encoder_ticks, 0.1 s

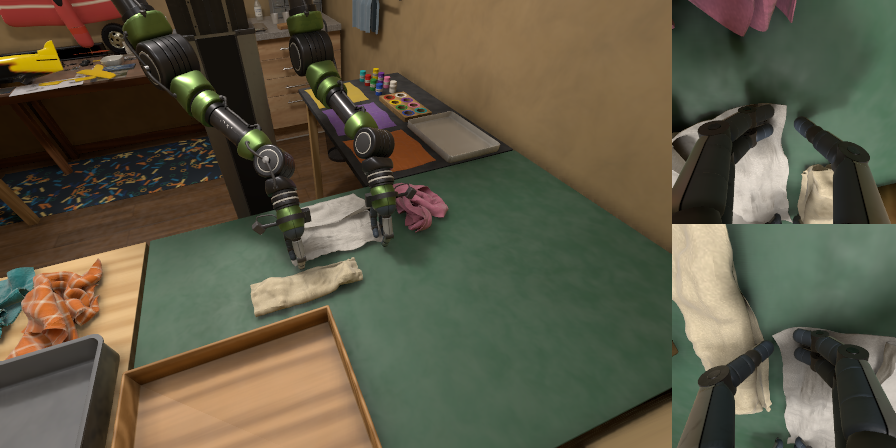R joints -34 25 43 -48 -33 -115, 603 57 20, 16 0 -99, -99 -2 -16, 21, tips 0 -20 146, 12 18 147, -12 18 147. L joints 9 11 65 26 -30 145, 609 280 20, 16 0 -99, 98 -15 16, 22, tips 0 20 146, 12 -19 147, -12 -19 146. Torso joints 752. Base. Camera 1090 9 600, -68 21 -70, 33 94 -4
1666,2336,2537,1501,1670,742,21,0,-20,146,12,18,147,-12,18,147,2155,2169,2785,2344,1707,3692,22,0,20,146,12,-19,147,-12,-19,146,752,0,0,2048

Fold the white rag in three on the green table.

1678,2364,2506,1590,1654,661,24,0,-21,145,12,21,147,-12,21,147,2150,2193,2768,2285,1659,3747,24,0,20,145,12,-19,147,-12,-21,148,752,0,0,2048
